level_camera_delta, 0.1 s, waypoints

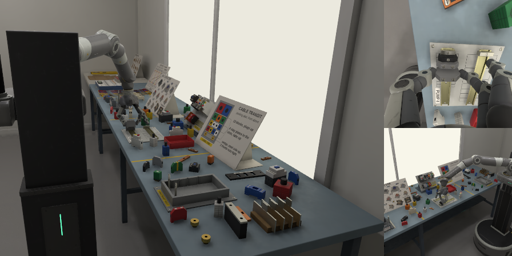R -352 543 1880, 5 100 1, 93 -5 37, 49, tips 0 -38 175, 30 95 176, 0 34 177, -30 95 176. Base. Camera 608, 1 29 96, 100 -3 0

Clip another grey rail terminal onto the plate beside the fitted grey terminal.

R499509501501502500486t500529491i500500500m500457483r500500500 B500500500
